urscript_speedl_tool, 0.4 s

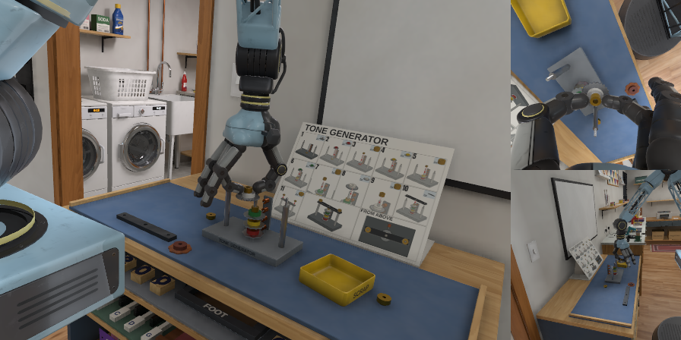R 8 257 772, 1 100 -1, -93 0 -38, 20, tips 0 -24 158, 30 98 175, 0 19 160, -30 97 176. Camera 411, 2 26 97, 100 -9 0

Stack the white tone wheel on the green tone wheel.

speedl(in_tool([-0.080, -0.075, -0.045, 0.00, 0.00, -0.01]), a=5)
rq_move(247)
set_thumb([0.000, 0.000, 0.000])
set_index([0.000, -0.012, 0.006])
set_middle([0.000, 0.000, 0.000])
set_ring([0.000, -0.003, 0.001])
